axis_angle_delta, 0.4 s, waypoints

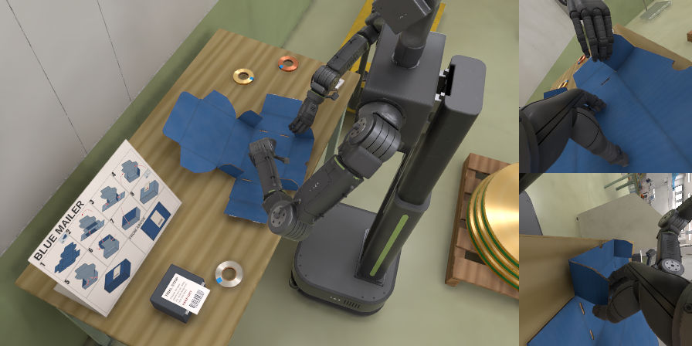R 321 -92 64, 53 10 -84, -24 97 -4, 22, tips 13 21 104, 17 56 105, 4 56 105, -11 57 102, -23 58 92. L 379 33 14, 1 -2 -100, -15 99 -2, 80, tips 13 7 104, 18 -85 105, 3 -86 105, -11 -85 102, -23 -84 88. Base. Camera 114 932 1328, 18 -52 -83, -94 -33 1

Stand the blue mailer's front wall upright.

right position: -0.4 -0.1 0.0; rotation: 0.07 -1.00 0.01 4.9; gripper: 0.7; thumb: 0.0 0.8 0.0; index: 0.0 -0.9 0.0; middle: 0.0 -0.8 0.0; ring: 0.0 -1.0 0.0; little: 0.0 -0.8 0.0
left position: 0.0 0.1 -0.6; rotation: 0.90 0.42 0.11 1.3; gripper: 8.0; thumb: 0.0 -0.2 0.0; middle: -0.2 -0.2 0.1; ring: 0.0 0.0 0.0; little: 0.0 -0.1 -0.1
base: 0.0 0.0 0.0
